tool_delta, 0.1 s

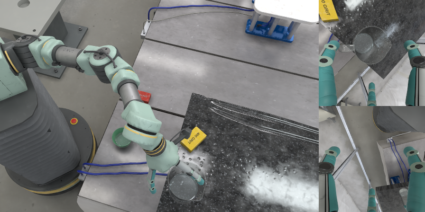R -550 675 175, 0 100 0, 88 0 48, 142, tips 0 -82 147, 71 41 147, -71 41 147. L 58 797 205, 38 90 -21, 81 -43 -40, 142, tips 0 82 146, 71 -42 146, -71 -41 147. Camera 1306, 1 88 47, 100 -2 0

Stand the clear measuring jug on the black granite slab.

R500500500500500500500 L495484469501500500500t500500501i500500500m500500500
